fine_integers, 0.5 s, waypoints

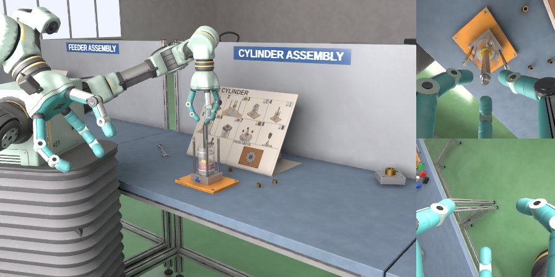R 445 -481 308, 65 -11 -75, -74 13 -66, 86, tips 0 -51 147, 45 25 147, -45 25 147. L 478 217 221, 0 -1 -100, 60 80 -1, 37, tips 0 27 146, 23 -13 146, -23 -13 146. Base. Camera 803 -1148 504, -22 94 -24, 97 22 -2
44450,-48090,30756,-16565,19681,-7476,8623,0,-5078,14655,4470,2518,14700,-4457,2531,14685,47776,21704,22098,9833,29795,-124,3684,0,2671,14647,2285,-1336,14640,-2269,-1288,14644,0,0,0

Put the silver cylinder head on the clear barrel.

44420,-48109,30762,-16574,19679,-7492,8636,0,-5133,14665,4450,2502,14698,-4518,2534,14698,47765,21749,27045,9838,29789,-113,3730,0,2612,14671,2261,-1351,14651,-2305,-1296,14654,-5,1,-3
